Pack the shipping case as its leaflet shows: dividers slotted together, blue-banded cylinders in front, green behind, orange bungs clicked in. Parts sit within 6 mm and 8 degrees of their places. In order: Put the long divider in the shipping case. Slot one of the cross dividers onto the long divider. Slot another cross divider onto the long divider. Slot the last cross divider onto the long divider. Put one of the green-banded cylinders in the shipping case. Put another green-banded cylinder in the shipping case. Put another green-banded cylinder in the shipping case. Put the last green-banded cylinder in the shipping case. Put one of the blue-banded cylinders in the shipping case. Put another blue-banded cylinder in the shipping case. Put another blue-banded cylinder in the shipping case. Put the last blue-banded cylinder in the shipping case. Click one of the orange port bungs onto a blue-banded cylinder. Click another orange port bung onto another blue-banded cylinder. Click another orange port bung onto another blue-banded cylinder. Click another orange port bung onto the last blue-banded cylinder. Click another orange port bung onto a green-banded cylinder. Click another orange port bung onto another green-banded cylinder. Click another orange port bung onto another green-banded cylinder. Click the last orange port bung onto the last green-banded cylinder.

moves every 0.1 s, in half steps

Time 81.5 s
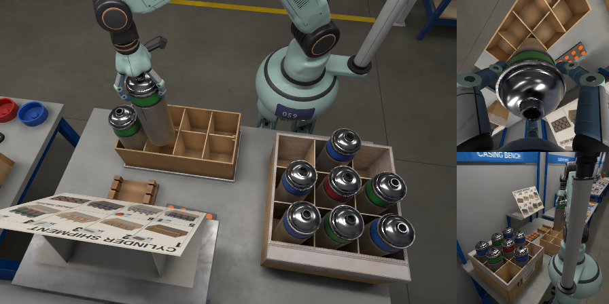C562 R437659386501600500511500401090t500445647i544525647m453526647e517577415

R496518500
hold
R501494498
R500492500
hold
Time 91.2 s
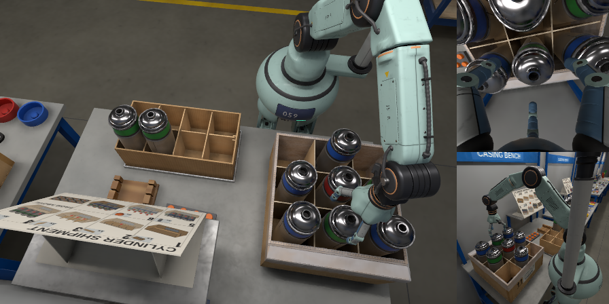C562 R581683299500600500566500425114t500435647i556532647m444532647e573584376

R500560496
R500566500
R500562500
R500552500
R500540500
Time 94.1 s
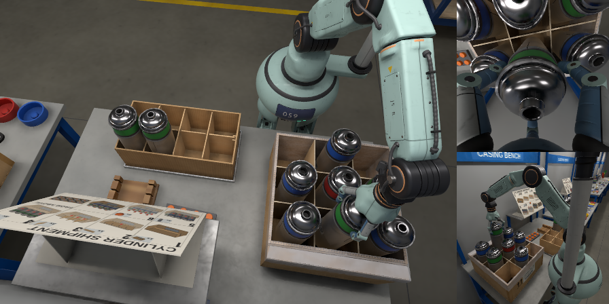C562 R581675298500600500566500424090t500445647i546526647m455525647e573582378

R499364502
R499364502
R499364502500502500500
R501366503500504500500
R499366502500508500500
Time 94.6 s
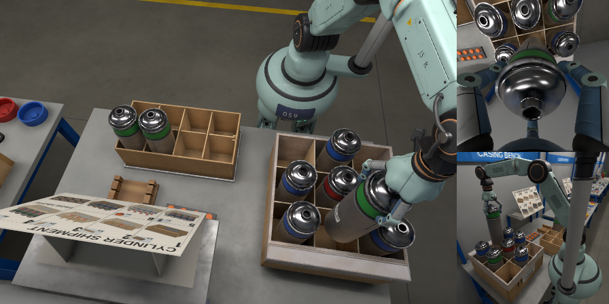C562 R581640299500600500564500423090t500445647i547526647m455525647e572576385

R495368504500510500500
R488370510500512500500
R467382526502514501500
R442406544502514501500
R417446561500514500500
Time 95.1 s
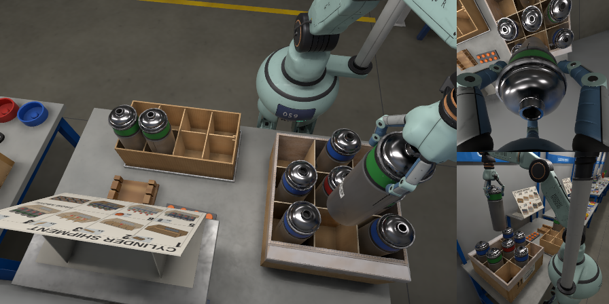C562 R572611305500600500554500416090t500445647i547526647m456525647e570575386

R403480572500512500500
R397504575502512501500
R399520574501510503500m531483491
R400524573501510503500
R400518573500510500500
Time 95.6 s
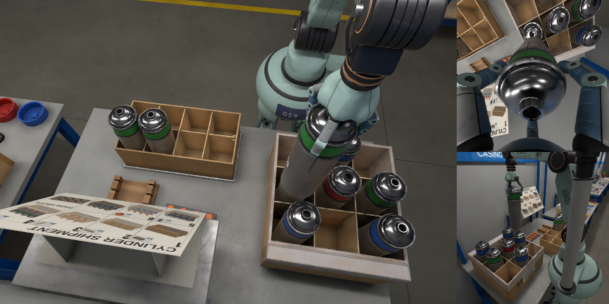C562 R544617325500600500545500411090t500445647i547526647m455524647e562565407

R400514573500510500500
R398516572501510503500
R398516572501510503500
R401516571502510501500
R398516572502510501500
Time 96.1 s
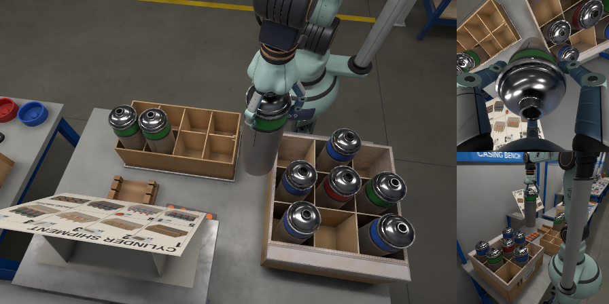C562 R517624344501600500536499407090t500445647i546526647m455524647e560561419

R399516570501510503500
R398516572501512503500
R400516573501512503500
R400516573502510501500
R399516570502510501500
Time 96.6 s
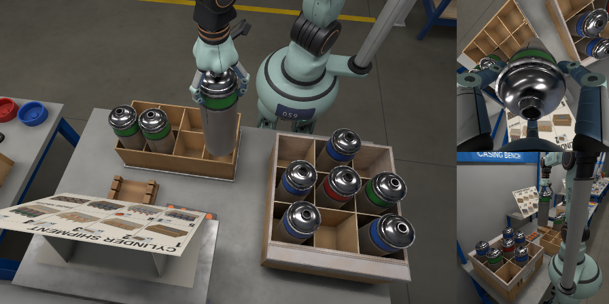C562 R492630362501600500527499404090t500445647i546526647m455524647e555561421

R397520571502510501500
R402526569501510503500
R412548563501512503500
R426570552501512503500
R450586533502512501500
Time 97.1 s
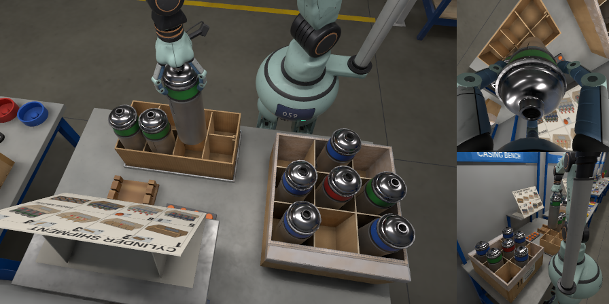C562 R466646380500600500516500401090t500445647i546526647m455524647e542565420

R474590516502510501500
R491576504499508502500
R497550501499506502500
R500520500
hold
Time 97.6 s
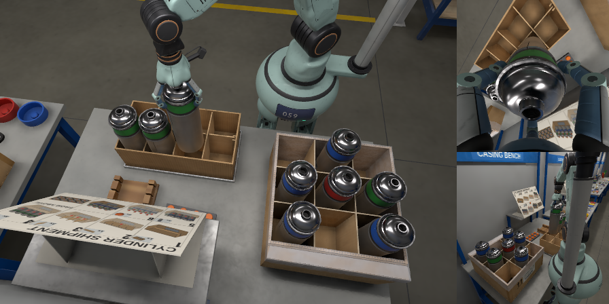C562 R463662382500600500511500401090t500445647i546526647m455524647e536567417

R503490499
hold
hold
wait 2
R500492500
R499496497
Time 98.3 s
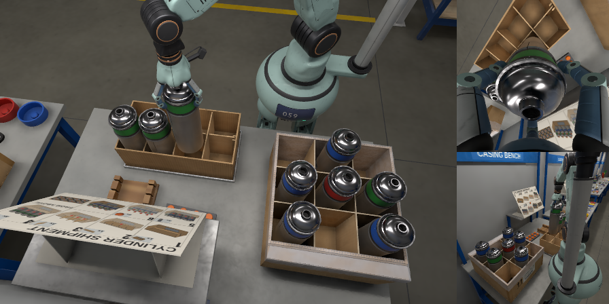C562 R463662381500600500511500401090t500445647i546526647m455524647e536567417

R497500496
R497502496
R499502497
R501502498503500499500
R500500500
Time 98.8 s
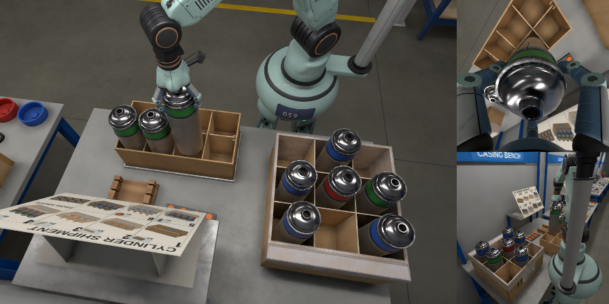C562 R463665381501600501511501401090t500445647i546526647m455524647e534568416

R500500500500500500500
R500502500
R502502501
hold
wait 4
R504490502
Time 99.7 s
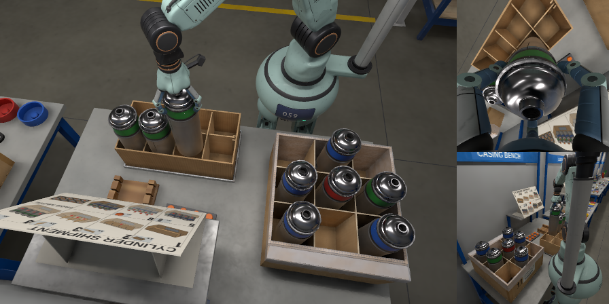C562 R462667380500600501511501401090t500445647i546526647m455524647e533569416

hold
hold
hold
R500514500
R500542500
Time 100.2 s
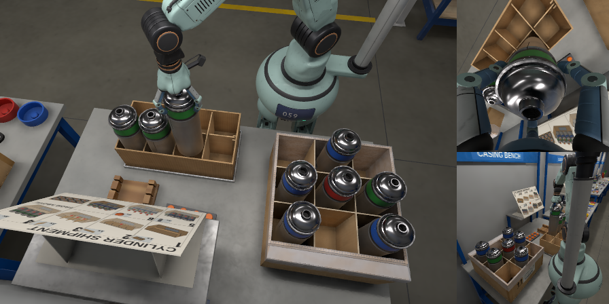C562 R463667381500600501511501401090t500445647i546526647m455524647e533569415

R500570500
R500586500
R503594499
R503590499
R502572501
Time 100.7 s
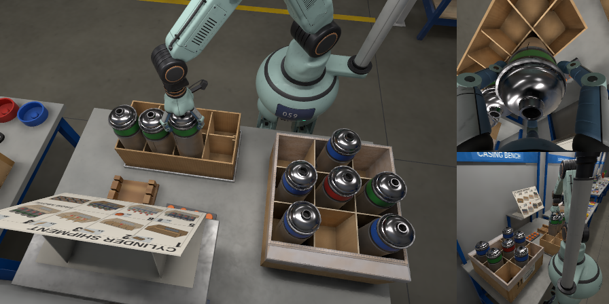C562 R463694380501600501511501401090t500445647i546526647m455524647e522576410

R500548500
R502530501
R502520501
R502506501
hold
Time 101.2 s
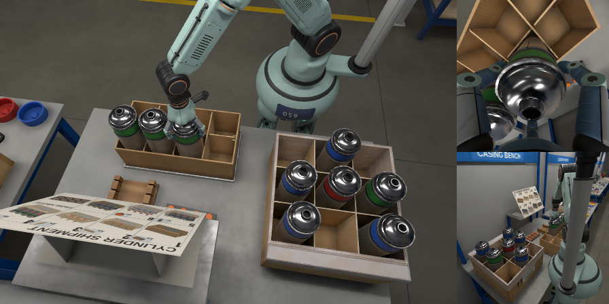C562 R463703380500600501511501401090t500445647i546526647m455524647e518580407

hold
R500506500t500515499i476487495m524487495
R500504500t500505500i492495500m508496500
Rt500499500i501501500m499501500
R499502502t500497500i503502500m497502500
R502500501t500495500i504502500m496502500
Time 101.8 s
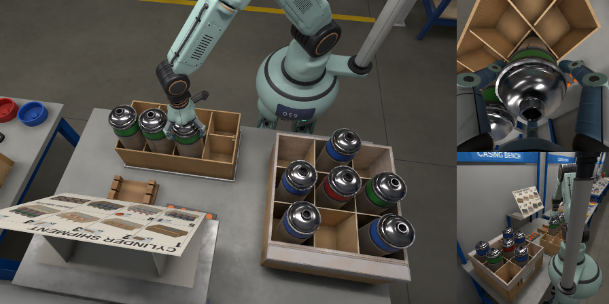C562 R462703381500600501510501401096t500443647i549527647m453526647e518580407

R502496501t500488500i509506500m488507500
R500478500t500493500m490507500
R500458500i505504500m494505500
R502436501
R507422499
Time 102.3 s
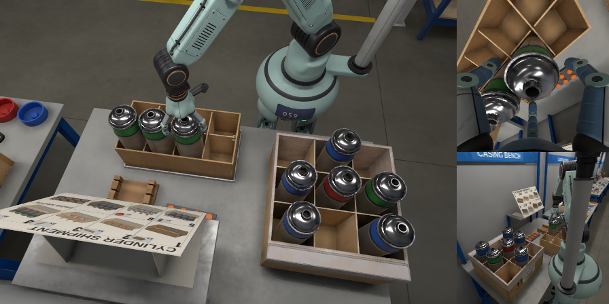C562 R463695381500600501511501401114t500435647i556532647m443532647e522576409

R536430487
R569454475
R597474464
R613490459500498500500
R618496457
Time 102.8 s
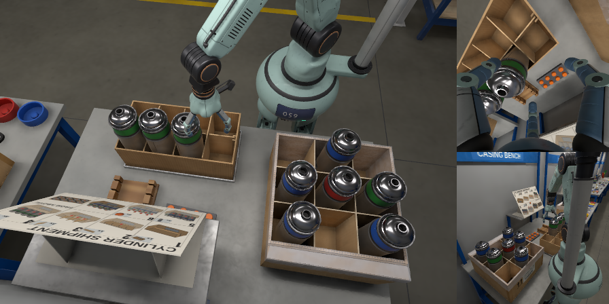C562 R482684374499600501511501401114t500435647i556532647m444532647e539568412

R620498458
R621498456499498497500
R618498457
R619498455
R619498455
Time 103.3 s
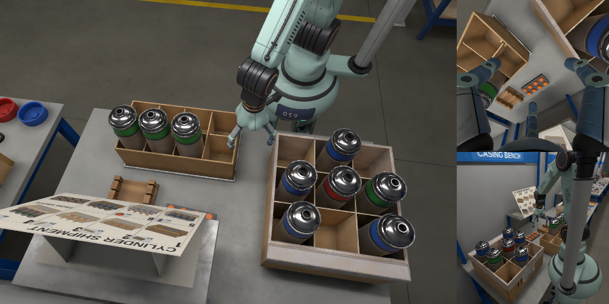C562 R518683361499600501512501401114t500435647i556532647m444532647e554563414

R621498456499498497500
R623498457
R621498456
R621498456
R619498455499498497500
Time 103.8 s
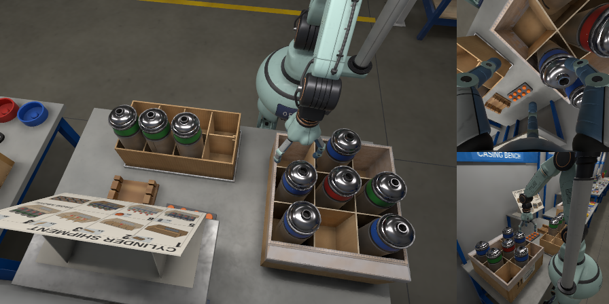C562 R547682351499600501513501401114t500435647i556532647m444532647e563562414

R621500456
R619500455
R622498454
R621498456499498497500
R620498458
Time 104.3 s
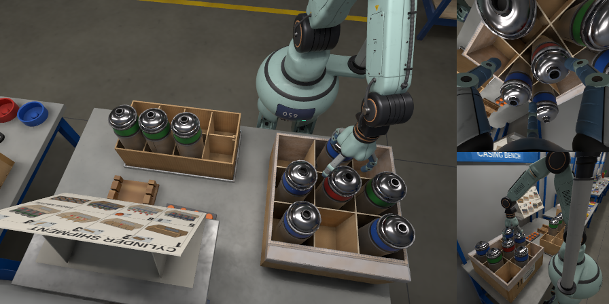C562 R583681338499600501515501401114t500435647i556532647m444532647e571565406

R621498456
R619500455
R614500457498498499500
R607500462
R583500470
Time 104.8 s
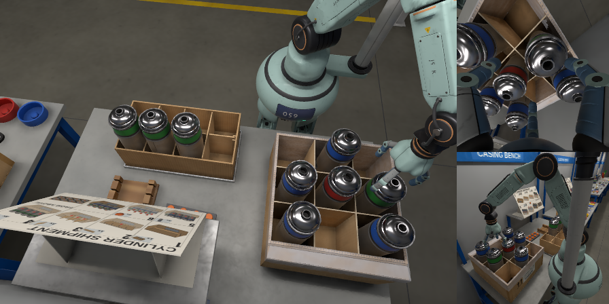C562 R611681328499600500516501401114t500435647i556532647m444532647e583571395

R556500479
R528500489
R508500497499500497500
hold
hold
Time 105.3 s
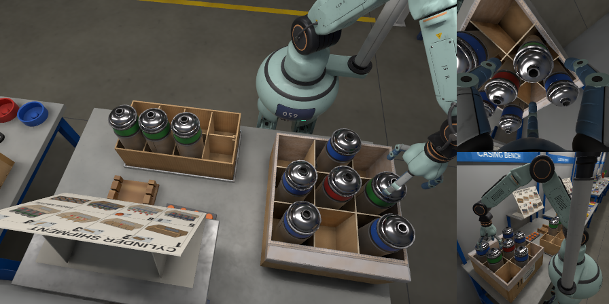C562 R618681326500600500516500401114t500435647i556532647m444532647e586573392

hold
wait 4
R499502497
hold
hold
hold
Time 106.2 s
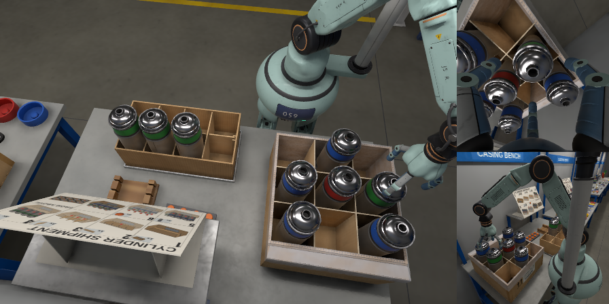C562 R618681325500600500516500401114t500435647i556532647m444532647e586574392

R500516500
R500534500
R501552498
R503562499
R500562500
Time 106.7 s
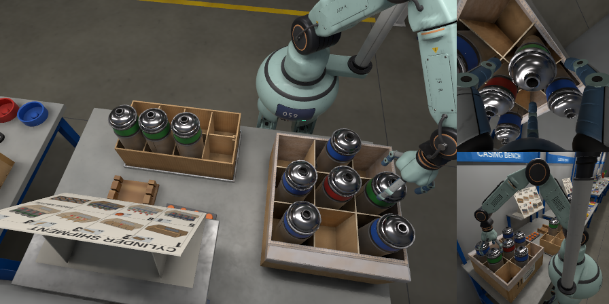C562 R618691325500600500516500401114t500435647i556532647m444532647e588577388

R500560500
R500552500
R500538500
R500520500
hold
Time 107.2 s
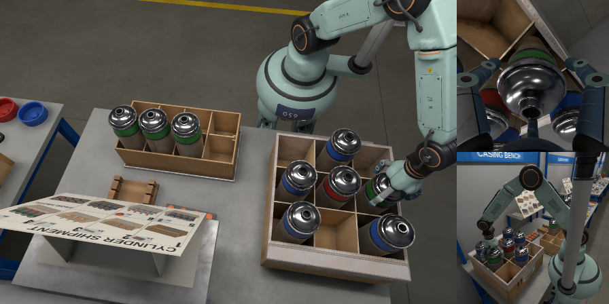C562 R618703325500600500516500401114t500435647i556532647m444532647e591582382

hold
hold
Rt500513500i490495500m510495500
hold
Ri490495500m510495500
Rt500496500i491494500m509495500
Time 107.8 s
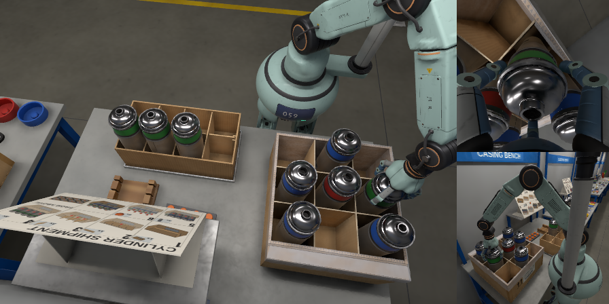C562 R618703325500600500516500401095t500444647i548528647m452528647e591582382

Rt500500501i493496500
R500500500t500512500i482489498m518489498
Rt500524497i470483493m530483493
Ri469483493m531483493
hold
hold
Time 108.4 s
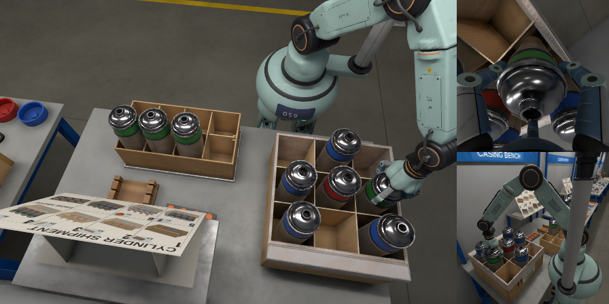C562 R618703325500600500516500401090t500445647i546526647m455526647e591582382

R500484500
R500464500
R500436500
R500412500
R499382502
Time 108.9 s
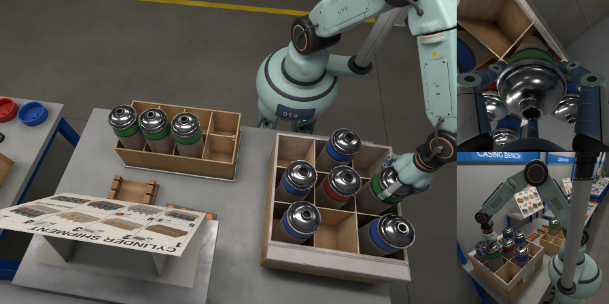C562 R618690325500600500516500401090t500445647i545526647m455526647e589577387

R499368502
R499364502
R501364503
R501368503
R500366504
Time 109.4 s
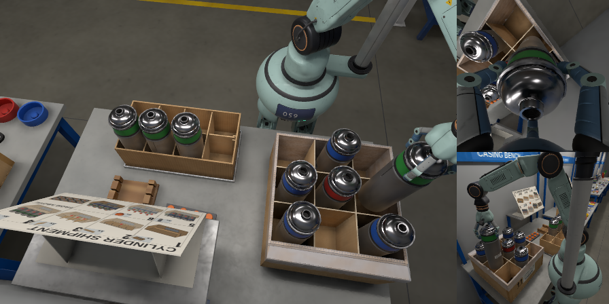C562 R619655325500600500516500401090t500445647i545526647m455526647e583569400

R502370514
R504372527
R504374536
R499374538500502500500
R481382542i469484492m531484492
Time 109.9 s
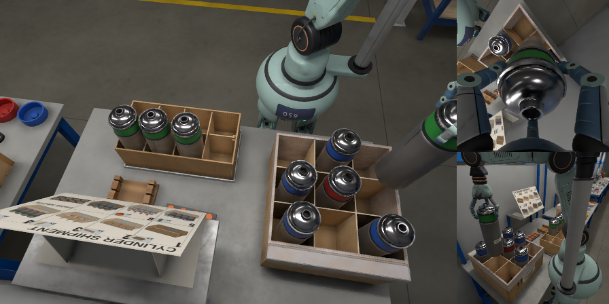C562 R619623333500600499515499401090t500445647i545526647m455526647e580564410

R458396548
R427428550502502501500
R400464550
R386496543
R383512539
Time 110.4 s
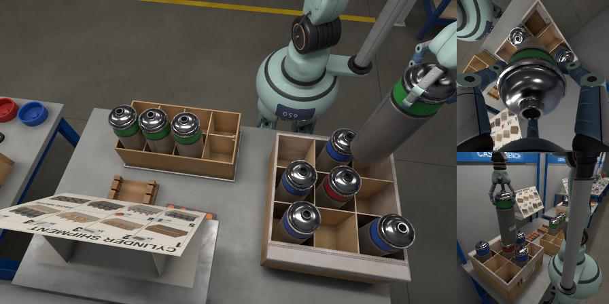C562 R595613345501600500514499401090t500445647i545526647m455526647e570560426

R387520537i470483493m530483493
R385520536501502503500
R383518537
R383518535
R383518535
